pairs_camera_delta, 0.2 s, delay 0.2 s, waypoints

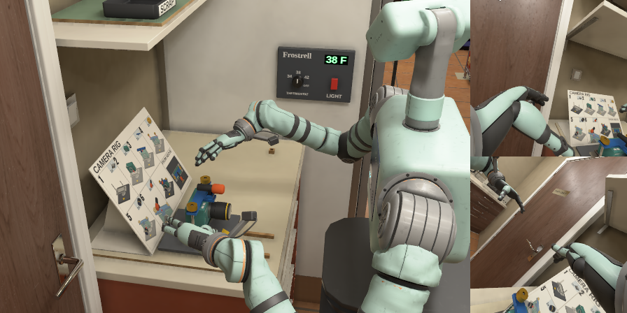R -52 30 1387, -38 92 12, -72 -21 -66, 1, tips 33 79 73, 8 95 101, 0 90 105. L -91 148 1109, -9 -3 100, 97 22 9, 81, tips 13 10 103, 18 -89 104, 3 -89 105. Base. Camera 952, -1 -88 -48

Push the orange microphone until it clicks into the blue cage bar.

R: position x=+22 y=+38 z=-81 rotation rx=-6.7 ry=-3.0 rz=+14.8 grip=-1 thumb thumb_x=-12 thumb_y=-94 thumb_z=+28 index index_x=+4 index_y=-1 index_z=+1 middle middle_x=+1 middle_y=+0 middle_z=+0 | L: position x=+0 y=+0 z=+0 rotation rx=+0.1 ry=+0.0 rz=+0.0 | base forward=+0 left=+0 turn_left=+0.0
